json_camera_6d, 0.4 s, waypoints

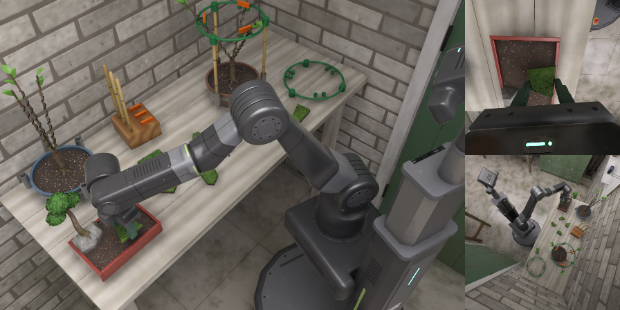R -279 189 1136, 2 66 75, 81 42 -40, 50. Base. Camera 1062, -2 -66 -75
{"arm": {"position": [-0.279, 0.189, 1.136], "rotation": [0.579, -0.622, 0.527, 0.815, 0.423, -0.397], "gripper": 0.050}, "base": [0.000, 0.000, 0.000]}

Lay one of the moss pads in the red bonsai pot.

{"arm": {"position": [-0.278, 0.194, 1.143], "rotation": [0.580, -0.622, 0.527, 0.814, 0.423, -0.397], "gripper": 0.047}, "base": [0.000, 0.000, 0.000]}
